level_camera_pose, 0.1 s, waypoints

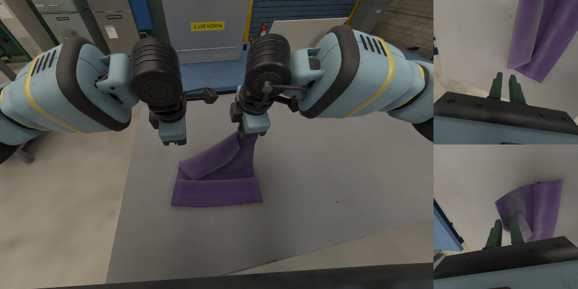R 73 301 319, -4 95 30, 15 30 -94, 17. L -98 300 295, -4 95 30, 13 30 -94, 16. Base. Head -3 48. Camera 477, 0 74 67, 100 0 0
R518575330496595530515530406017 L476575324496595530513530406016 B500500500 E500500

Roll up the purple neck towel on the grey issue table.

R517581335496595530514530406017 L475575324495595530513531406016 E497500
